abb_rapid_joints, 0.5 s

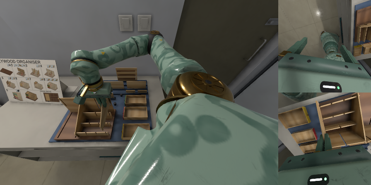R joints 103 57 -95 127 -122 106 -83, 387 -227 183, 0 0 -100, 87 49 0, 3. L joints 142 48 -110 112 159 -113 97, 402 219 361, 0 0 -100, 0 -100 0, 110. Torso joints 327. Base. Head -62 46. Camera 109 -71 544, 33 -61 -72, -88 -48 0
T_ROB_R: MoveAbsJ [102.8,56.9,-95.0,126.9,-121.6,106.4,-83.2], vmax, fine, tool0;
T_ROB_R: g_MoveTo 3.3;
T_ROB_L: MoveAbsJ [142.2,47.8,-110.3,112.2,159.4,-113.3,97.1], vmax, fine, tool0;
T_ROB_L: g_MoveTo 110.0;
Set_torso [326.6];
Set_base [0.0,0.0,0.0];
Set_head [-61.6,45.8];

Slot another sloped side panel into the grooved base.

T_ROB_R: MoveAbsJ [101.5,57.0,-95.5,127.1,-122.7,105.1,-82.5], vmax, fine, tool0;
T_ROB_R: g_MoveTo 0.3;
Set_base [-0.2,-0.1,0.0];
